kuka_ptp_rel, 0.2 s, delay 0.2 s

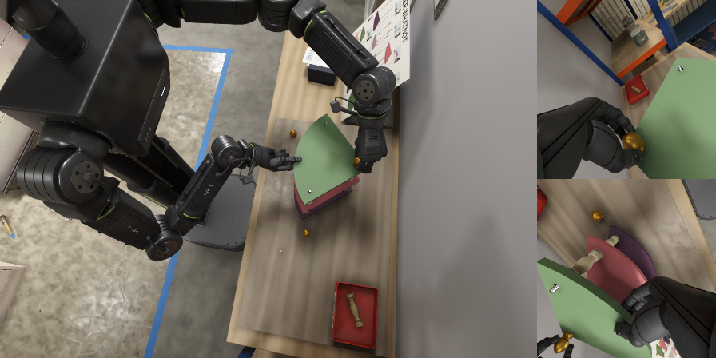R joints 7 15 -49 124 -16 -71 -137, 461 -5 236, 97 25 3, 1 9 -100, 7, tips 13 31 104, 19 50 105, 5 52 105, -9 36 47, -18 35 43. L joints 83 17 -94 59 111 -51 -42, 620 3 266, 0 0 -100, -27 96 0, 20, tips 14 -23 104, 20 -55 105, 5 -55 105, -8 -34 48, -19 -35 43. Torso joints 925. Base. Camera 491 -308 941, -14 32 -94, 98 17 -8

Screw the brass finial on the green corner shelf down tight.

R: PTP_REL {A1 0.13, A2 -0.03, A3 0.08, A4 0.25, A5 0.18, A6 -0.33, A7 -0.15}
R: GRIP(0.0)
L: PTP_REL {A1 8.80, A2 -1.56, A3 -13.71, A4 8.17, A5 -16.22, A6 7.62, A7 40.88}
L: GRIP(23.5)
L: SET_thumb({thumb_x -0.2, thumb_y 3.1, thumb_z 0.2})
L: SET_index({index_x 0.2, index_y -2.3, index_z 0.3})
L: SET_middle({middle_x 0.0, middle_y -1.3, middle_z 0.1})
SET_torso({t1 -1.9})
